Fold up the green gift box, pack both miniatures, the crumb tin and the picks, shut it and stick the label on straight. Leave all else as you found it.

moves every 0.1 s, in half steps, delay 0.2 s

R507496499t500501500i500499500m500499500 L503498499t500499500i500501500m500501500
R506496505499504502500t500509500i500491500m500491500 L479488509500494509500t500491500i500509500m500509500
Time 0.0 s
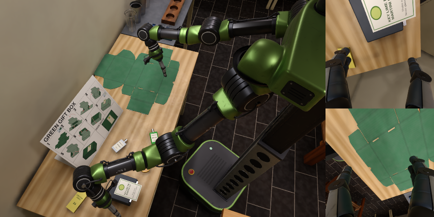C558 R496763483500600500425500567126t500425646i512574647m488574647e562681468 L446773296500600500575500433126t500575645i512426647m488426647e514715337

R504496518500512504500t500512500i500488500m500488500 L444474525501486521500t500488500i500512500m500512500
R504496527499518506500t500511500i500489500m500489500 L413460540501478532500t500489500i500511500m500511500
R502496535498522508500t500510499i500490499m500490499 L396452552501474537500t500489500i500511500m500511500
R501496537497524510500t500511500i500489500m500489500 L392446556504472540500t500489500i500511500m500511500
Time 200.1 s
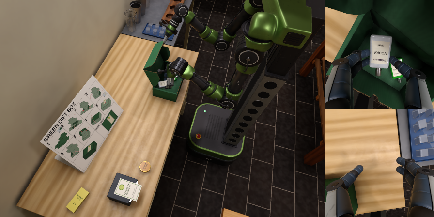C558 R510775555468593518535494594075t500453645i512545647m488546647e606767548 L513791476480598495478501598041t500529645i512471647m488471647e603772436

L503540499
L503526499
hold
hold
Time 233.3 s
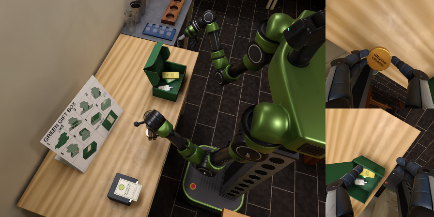C558 R543762532480598506595517526075t500453645i512545647m488546647e600763471 L491779388497600494476505597049t500533645i512469646m488466646e562769341

L561470625503504499500
L564472624
L566472625502506501500
L567476623502506501500
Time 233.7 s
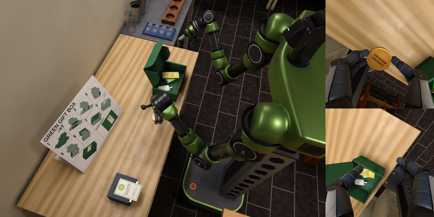C558 R543762532480598506595517526075t500453645i512545647m488546647e600763471 L500774410497600494477505597049t500533645i512469646m488466646e559767350

L566478625501506503500
L563482626503506504500
L559486628503506504500
L554494630502506505500
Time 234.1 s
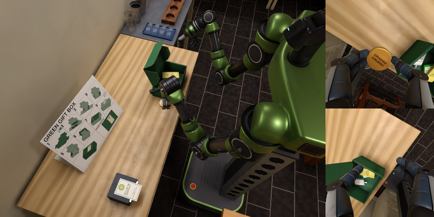C558 R543762532480598506595517526075t500453645i512545647m488546647e600763471 L510770430497600494480505598049t500533645i512469646m488466646e558764360

L543502633503504506500
L523516632503502508500
L504528631504498509500
L479544622504496509500
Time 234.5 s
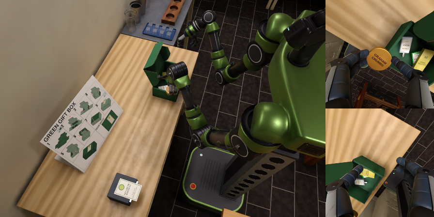C558 R543762532480598506595517526075t500453645i512545647m488546647e600763471 L518769452494600495483504598049t500533645i512469646m488466646e559759373

L462558607505494507500
L465568572506494505500
L477572535
L491576509
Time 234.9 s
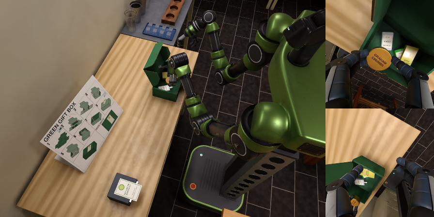C558 R543762532480598506595518526075t500453645i512545647m488546647e600763471 L517775472490599495481503598049t500533645i512469646m488466646e558752384

L498574499
L500568496
L502558496
R501498498 L501548498
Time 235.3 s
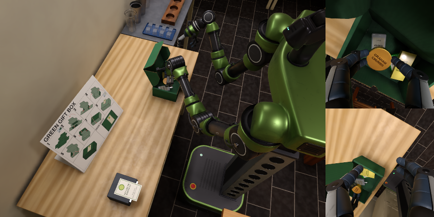C558 R543762532480598506595518526075t500453645i512545647m488546647e600763471 L514787477489599497479501598049t500533645i512469646m488466646e558752384

L501538498
L500526496
hold
hold
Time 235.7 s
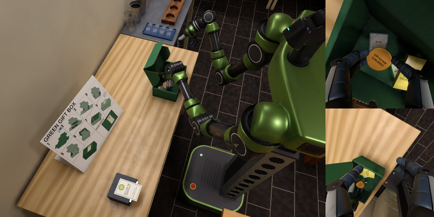C558 R543762532480598506595518526075t500453645i512545647m488546647e600763471 L514796477489599497479501598049t500533645i512469646m488466646e558753383

L502504496
Li500510498
hold
L501498498
hold
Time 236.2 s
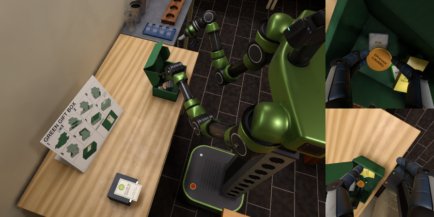C558 R543762532480598506595518526075t500453645i512545647m488546647e600763471 L514797477489599497479500598049t500533645i512469646m488466646e558753383

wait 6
Lt500489498i500507499m500510498
Lt500497500i500502500m500503500
Lt500501500i500499500m500499500
Lt500502500i500498500m500498500
Lt500503500i500497500m500497500
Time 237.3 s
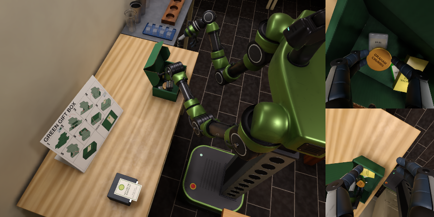C558 R543762532480598506595518526075t500453645i512545647m488546647e600763471 L514797477489599497479500598050t500534645i512468646m488466646e558753383

Lt500504500i500495500m500496500
Lt500506500i500492500m500494500
Li500494500m500496500
Li500496500
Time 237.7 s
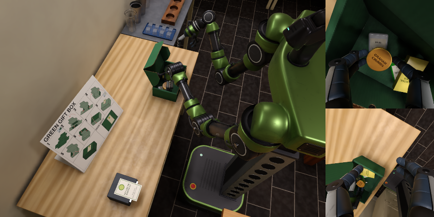C558 R543762532480598506595518526075t500453645i512545647m488546647e600763471 L514797477489599497479500598058t500538645i512464646m488462646e558753383

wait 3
L501492498
L502470496
L502442496
L502406496
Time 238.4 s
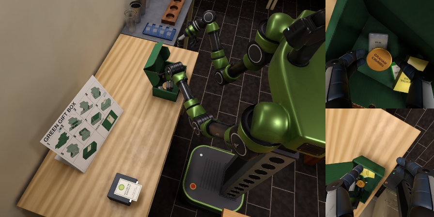C558 R543762532480598506595518526075t500453645i512545647m488546647e600763471 L514797477489599497479500598065t500542645i512459646m488459646e558753383

L502390496
L502412496
hold
hold
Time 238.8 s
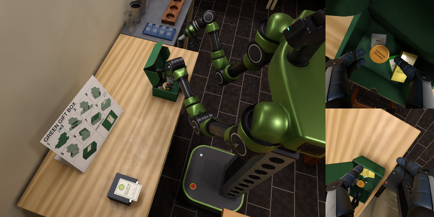C558 R543762532480598506595518526075t500453645i512545647m488546647e600763471 L514785477488599498479500598066t500542645i512459646m488459646e557752384

hold
hold
hold
L501498498
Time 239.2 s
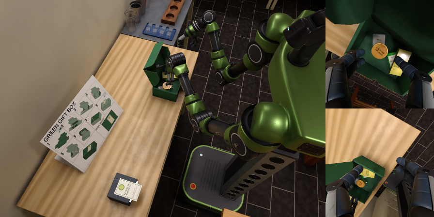C558 R543762532480598506595518526075t500453646i512545647m488546647e600763471 L514779477488599497479500598066t500542645i512459646m488459646e557751386

hold
L499498497
hold
L500498496
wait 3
R475466496498502499500t500498500i500503500m500502500 L497498480510510498500t500495500i500505500m500505500
R448436495494504499500 L492498464522522498500
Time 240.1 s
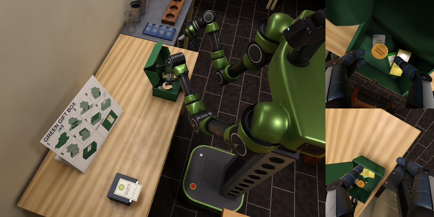C558 R543762532480598506595518526075t500453646i512545647m488546647e600763471 L514779477488599497479500598066t500542645i512459646m488459646e557751386

R423410491494504499500 L490496454530530498500t500495500i500505500m500505500
R414404484493502496500 L490492454535532498500t500495500i500505500m500505500
R410402478495502497500 L495488459537532499500t500495500i500505500m500505500
R410406473496502498500 L496486460537532499500t500495500i500505500m500505500
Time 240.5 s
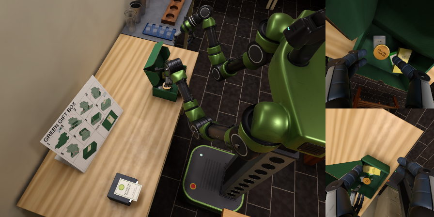C558 R535753531481598504595517524079t500451646i512548647m488547647e595760476 L513779473490599510490489599056t500537645i512464646m488464646e557755379

R409410466498502499500 L498490461536534501500t500495500i500505500m500505500
R407416458498502499500 L497492458536534501500t500495500i500505500m500504500
R403426449500502500500 L493498453534536500500t500495500i500505500m500504500
R400436441 L491500448534536500500t500496500i500505500m500504500
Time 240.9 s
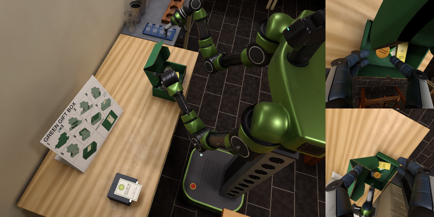C558 R521738527483599502596516523079t500451646i512548647m488547647e583751483 L512777467494595531508470595045t500531645i512469647m488469646e558761367

R398450433502502501500 L489504444532538499500t500495500i500505500m500504500
R398462428504500502500 L489506443533538502500t500496500i500505500m500504500
R399480422505500503500 L488506442533536502500t500496500i500505500m500504500
R401498417504498505500 L488504442535534502500t500496500i500505500m500504500
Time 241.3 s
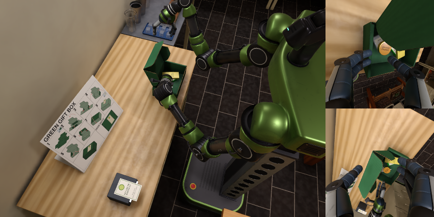C558 R504728518483599502596516522079t500451646i512548647m488547647e570744483 L510777459502588548527453584034t500526645i512475646m488474646e559765357

R408520413506498505500 L488498442537532503500t500496500i500505500m500504500
R419536417506496505500 L489496443537530503500t500496500i500505500m500504500
R445532437 L493494458528520503500t500496500i500505500m500504500
L497496476517512502500t500496500i500505500m500504500
